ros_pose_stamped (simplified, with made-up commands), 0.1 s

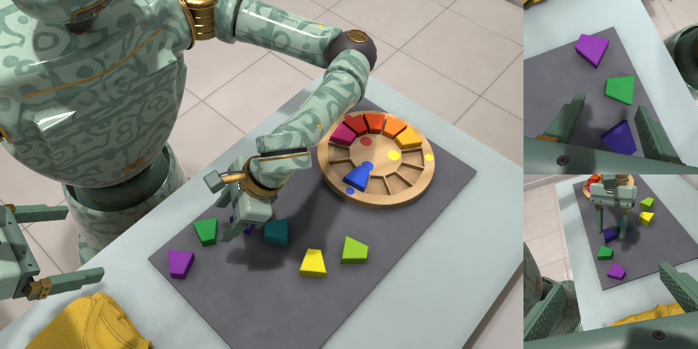R 444 -187 1012, 8 77 -63, 100 -6 5, 110. L 471 37 854, -26 -41 -88, -85 52 1, 60. Base. Camera 825 -171 1600, -43 36 -83, 64 77 0
right_pose: {position: {x: 0.4445, y: -0.1871, z: 1.0119}, orientation: {x: -0.650, y: -0.627, z: -0.327, w: 0.277}}
right_gripper: {position: 0.1100}
left_pose: {position: {x: 0.4714, y: 0.0369, z: 0.8541}, orientation: {x: 0.474, y: -0.844, z: 0.120, w: 0.219}}
left_gripper: {position: 0.0598}
base: {forward: 0.0000, left: 0.0000, turn_left: 0.000}

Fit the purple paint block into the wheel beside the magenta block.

right_pose: {position: {x: 0.4443, y: -0.1874, z: 1.0119}, orientation: {x: -0.650, y: -0.627, z: -0.328, w: 0.277}}
left_pose: {position: {x: 0.4761, y: -0.0122, z: 0.8485}, orientation: {x: 0.432, y: -0.866, z: 0.113, w: 0.223}}
base: {forward: 0.0002, left: 0.0002, turn_left: -0.001}
